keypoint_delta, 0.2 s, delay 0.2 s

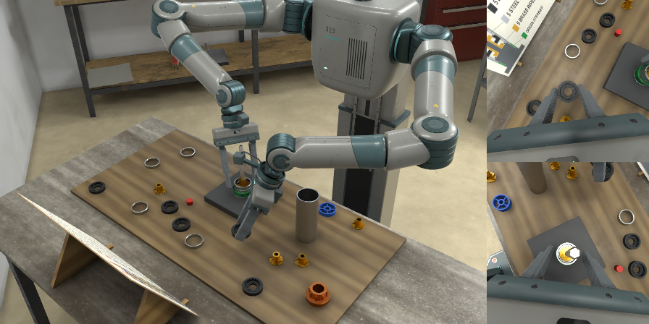R -37 934 1207, 10 92 -38, -97 0 -25, 71. L -37 910 980, -39 92 3, 9 1 100, 51. Base. Camera 1913, -2 58 81, 100 4 0

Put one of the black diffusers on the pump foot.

R497484516498500500498499500 L501424584502501493503502513 B500500500
